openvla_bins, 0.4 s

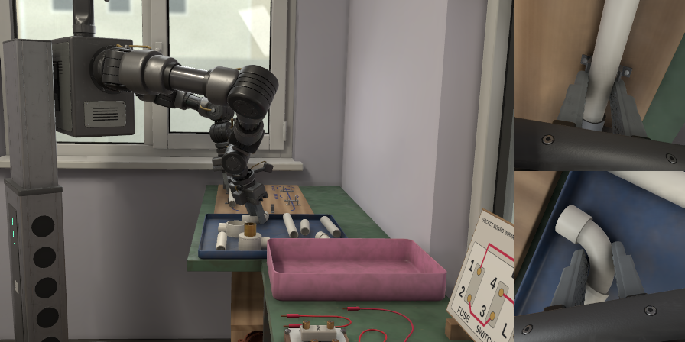R 4 141 1632, 30 85 43, 65 14 -74, 26. L -91 61 2037, 17 98 14, -98 17 -1, 24. Base. Camera 437, 2 -99 -17

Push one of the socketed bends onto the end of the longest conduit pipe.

126 107 129 128 139 130 0 128 128 128 128 128 128 0 128 128 128
